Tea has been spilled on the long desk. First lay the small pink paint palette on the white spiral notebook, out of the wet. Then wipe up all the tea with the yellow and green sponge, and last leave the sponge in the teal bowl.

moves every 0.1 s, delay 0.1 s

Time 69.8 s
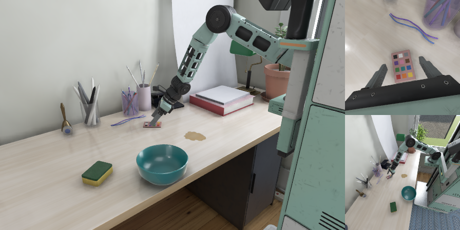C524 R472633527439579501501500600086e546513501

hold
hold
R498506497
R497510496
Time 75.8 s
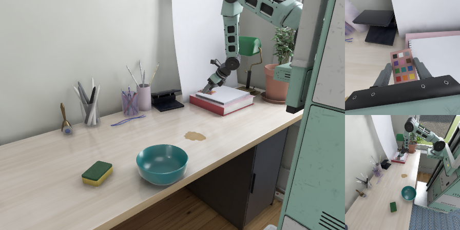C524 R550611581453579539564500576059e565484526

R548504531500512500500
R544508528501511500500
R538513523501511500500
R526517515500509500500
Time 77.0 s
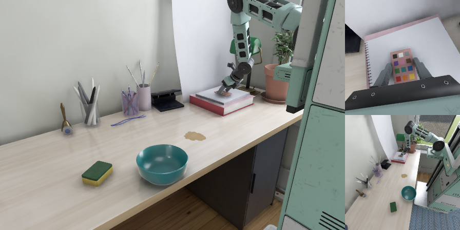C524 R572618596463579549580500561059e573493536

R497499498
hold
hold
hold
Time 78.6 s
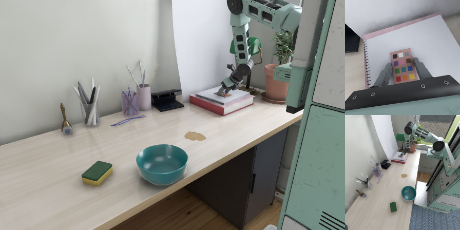C524 R571621595463579549580500561059e573495537

hold
R500500498500500500517
hold
hold
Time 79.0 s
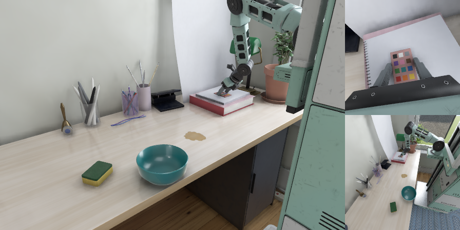C524 R571621595463579549580500561059e573495537

hold
hold
hold
hold
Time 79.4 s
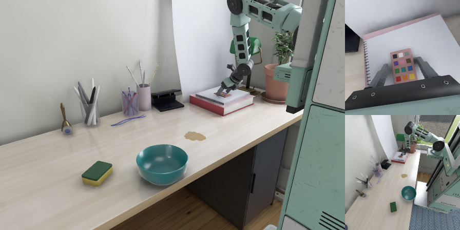C524 R571621595463579549580500561076e573495537

hold
R497491495
R492483490500499500503
R482483477500498500500
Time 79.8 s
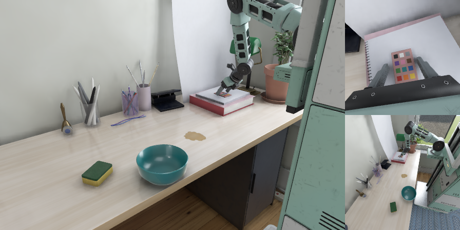C524 R571618595463579549579500561076e573494537

R473490465500497500504
R465496456500497500500
R463500453499496499504e476496479
R462502452499496499500e470501474
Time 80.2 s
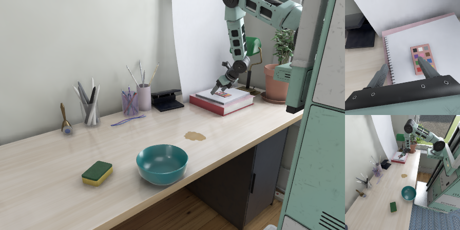C524 R558615579461579546576500564081e562488525

R463502454500496500500e466504469
R462503453500495500500
R462503452500495500504
R463503452500496500500
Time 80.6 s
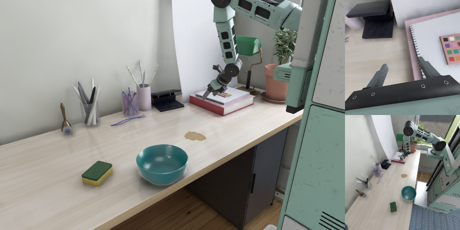C524 R543615561458580544572500569085e548488510

R462503452500496500500e473503459
R463502453499496499500e476503457
R462502452499495499504e481501460
R463502453500496500500e487499466
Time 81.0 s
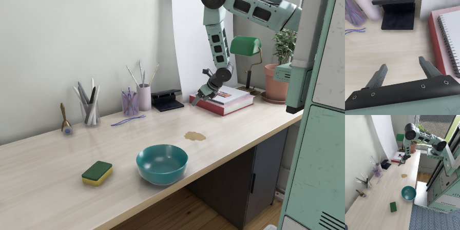C524 R528616542457581540568500573089e537489491

R463503453500496500500e490499468
R463503452500496500500e492499468
R463502453500496499503
R462502453500496499500
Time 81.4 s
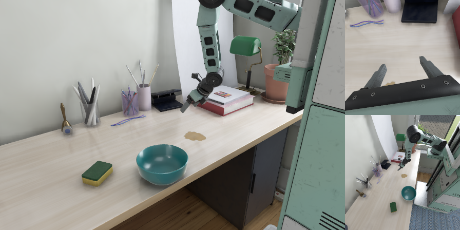C524 R515617526455581538565500576092e533489478

R462502453500495500500
R463503453500495500500
R464503453500496500504e498504464
R463502453500496499500e500504463
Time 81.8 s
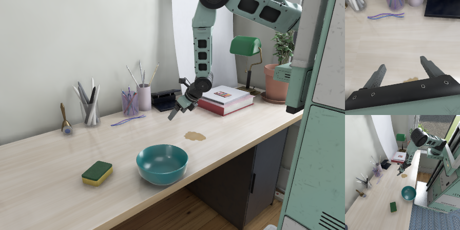C524 R498618505453581535559500581096e531490455

R463502453500496499500
R462502452499496500500
R463503453500496500504
R463503453500496500500
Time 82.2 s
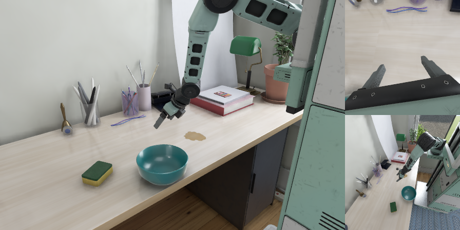C524 R484618487451581532555500584100e532493438

R463503452500495499500
R463502453500495500500
R462502453500496500503
R463503453500496500500
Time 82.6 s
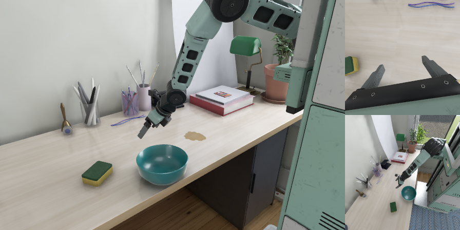C524 R469619468450582528549500587103e535499424

R463503453500496499500
R463503453500495499500
R463502453500496500507
R463503453500496500500
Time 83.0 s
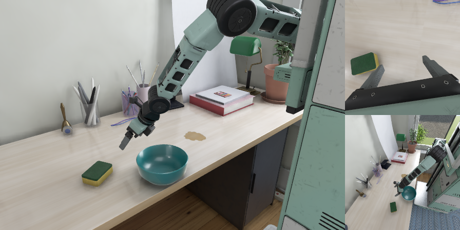C524 R456620452450582526545499590110e536505417

R463503452499496500500e499523494
R463503454499496500500
R465504456500495500500
R471507464500496500500
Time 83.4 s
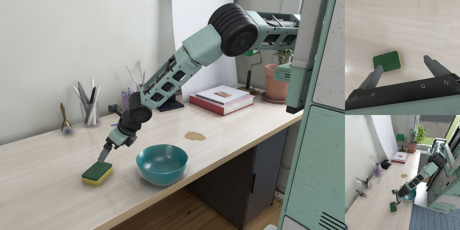C524 R442621433449583522540500592110e537517412

R478509473500497500500
R486509483
R491509489
R495507494500499501500
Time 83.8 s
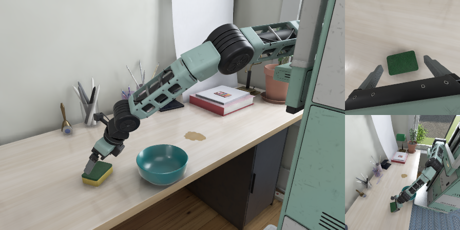C524 R434624424448583521537500593110e536531413

R498505497
R499502498500499500500
hold
hold
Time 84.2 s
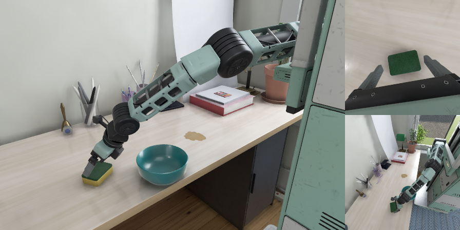C524 R434625423448583520535500594110e536532413

hold
hold
hold
R499502499
